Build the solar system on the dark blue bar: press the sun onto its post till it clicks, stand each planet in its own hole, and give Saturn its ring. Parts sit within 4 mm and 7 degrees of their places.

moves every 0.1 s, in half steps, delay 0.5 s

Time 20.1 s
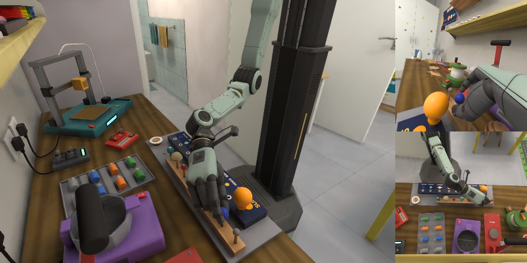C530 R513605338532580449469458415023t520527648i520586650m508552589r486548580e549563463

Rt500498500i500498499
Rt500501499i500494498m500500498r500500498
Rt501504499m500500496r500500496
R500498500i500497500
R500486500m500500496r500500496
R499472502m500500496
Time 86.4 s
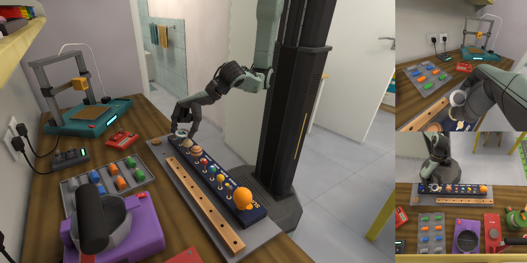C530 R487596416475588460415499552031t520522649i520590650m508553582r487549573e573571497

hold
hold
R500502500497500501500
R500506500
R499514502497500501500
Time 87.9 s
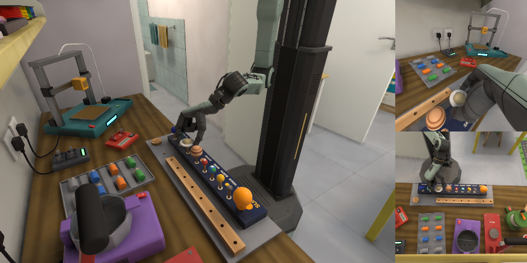C530 R489603415476588458413500550031t520522649i520590650m508553582r487549573e574570500

Rt500499500i500501500
Ri500502500
R500496500t500495500i500505500
R500490500t500492500i500508500m500500504r500499503
R500474500t500490500i500510500m500500506r500499505
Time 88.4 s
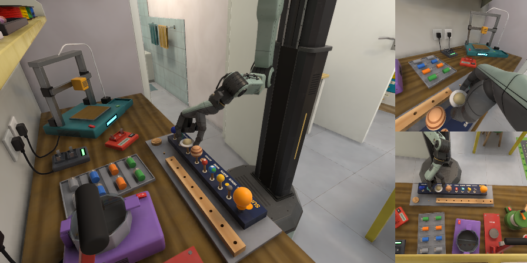C530 R489604415476588458413500550033t519520649i519591650m508553582r487549573e574570500

R504456502t500491500i500509500
R514440508m499500504r500500503
R528432515r500500502
R544430524
R554432531
R554438531
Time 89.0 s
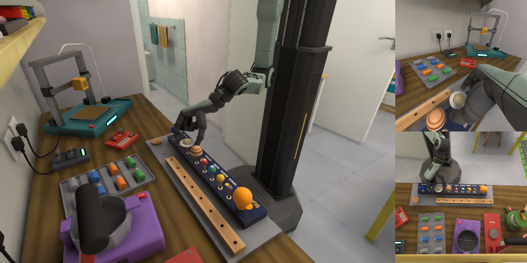C530 R489600415476588458413500550047t519511649i519601650m508553587r487548577e574570499

R549446527
R536462518
R521478512
R509490504
hold
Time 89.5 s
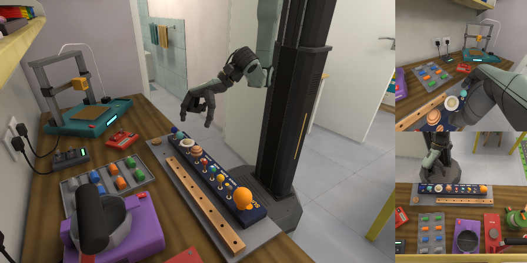C530 R499581421476587458413500550053t519507649i519605650m507553589r487548579e575570504

R500500500
hold
hold
hold
hold
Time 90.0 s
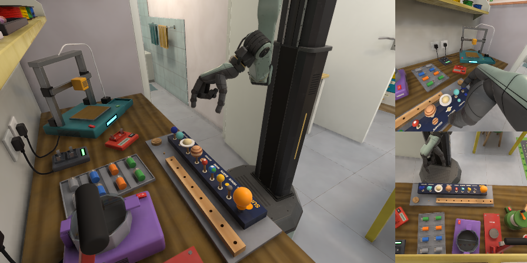C530 R506573425476588458413500550053t519507649i519605650m507553589r487548579e575570506

hold
hold
hold
hold
hold
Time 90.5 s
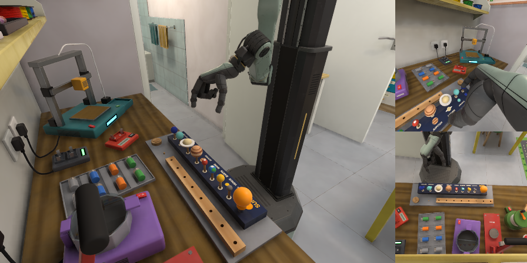C530 R506573425476588458413500550053t519507649i519605650m507553589r487548579e575570506

hold
hold
hold
hold
hold
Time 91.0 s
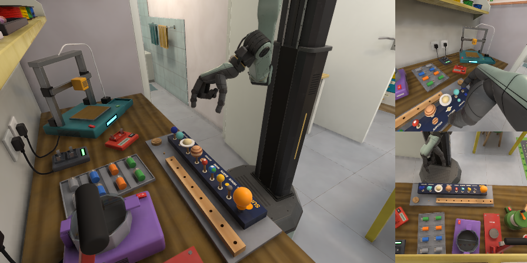C530 R506573425476588458413500550053t519507649i519605650m507553589r487548579e575570506

done
